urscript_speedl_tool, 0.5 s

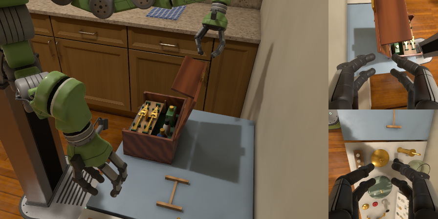R -118 541 408, 25 97 -6, 93 -26 -24, 35, tips 18 -25 147, 18 25 147, -18 25 147, -18 -25 147. L 182 463 974, -21 86 -46, -93 -3 37, 32, tips 18 24 147, 18 -24 146, -18 -25 147, -18 24 146. Base. Camera 1570, 2 61 79, 100 -3 0

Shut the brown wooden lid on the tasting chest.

speedl(in_tool([0.000, 0.000, 0.000, 0.00, 0.00, 0.00]), a=5) # right
rq_move(185) # right
set_thumb([0.000, 0.000, 0.000]) # right
set_index([0.000, 0.000, 0.000]) # right
set_middle([0.000, 0.000, 0.000]) # right
set_ring([0.000, 0.000, 0.000]) # right
speedl(in_tool([0.213, -0.042, 0.044, 0.11, 0.35, -0.45]), a=5) # left
rq_move(189) # left
set_thumb([0.000, 0.000, 0.000]) # left
set_index([0.000, 0.000, 0.000]) # left
set_middle([0.000, 0.000, 0.000]) # left
set_ring([0.000, 0.000, 0.000]) # left
set_base([0.000, 0.000, 0.000])
